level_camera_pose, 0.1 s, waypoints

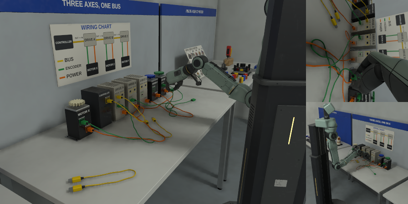R 113 399 1413, -7 73 68, -99 1 -11, 6, tips 19 38 148, 22 72 150, 9 54 76, -13 52 67. Base. Camera 521, 0 32 95, 100 0 0
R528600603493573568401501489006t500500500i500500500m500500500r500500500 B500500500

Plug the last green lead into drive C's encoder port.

R515600598467573559413500451000t502517495i503482494r500499500 B501500500
